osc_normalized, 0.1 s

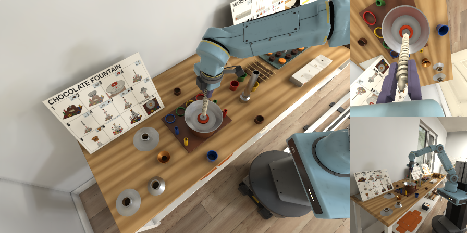R 560 -182 1055, 0 0 -100, -38 92 0, 18. Camera 659 190 1555, 4 -50 -87, -100 4 -7

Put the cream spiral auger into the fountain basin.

[0.000, -0.003, -0.023, 0.000, 0.000, 0.000, 1.00]
